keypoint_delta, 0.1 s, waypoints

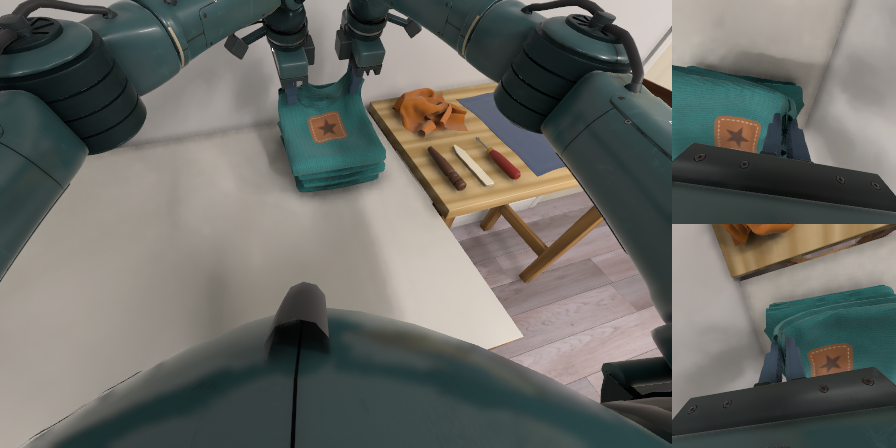R 35 280 599, -11 94 32, 28 34 -90, 7. L -93 281 560, -10 94 33, -27 -35 90, 8. Base. Head -6 52. Camera 1212, 0 78 62, 100 0 0

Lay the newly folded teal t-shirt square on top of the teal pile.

R497504511500501497498498505 L498505511499500496496497505 B499500500 E503498
